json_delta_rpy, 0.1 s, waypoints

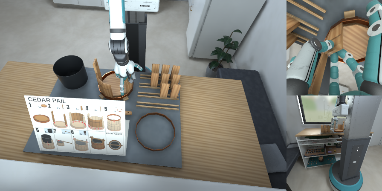R 565 54 974, -12 7 -99, -50 -87 0, 11, tips 0 -14 147, 89 -29 145, 7 11 147, -8 11 146, -91 -30 145. Base. Camera 1164 150 1704, -56 -1 -83, -3 100 2

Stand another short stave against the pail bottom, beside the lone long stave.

{"arm": {"position": {"x": -0.5, "y": -0.6, "z": 2.0}, "grip": 0.10, "thumb": {"thumb_x": 0.0, "thumb_y": -3.0, "thumb_z": 0.0}, "index": {"index_x": 0.7, "index_y": 0.2, "index_z": -0.5}, "middle": {"middle_x": 2.0, "middle_y": 2.0, "middle_z": 0.0}, "ring": {"ring_x": -2.0, "ring_y": 2.0, "ring_z": 0.0}, "little": {"little_x": 0.1, "little_y": 0.0, "little_z": 0.1}}, "base": {"forward": -0.2, "left": -0.5, "turn_left": 0.0}}
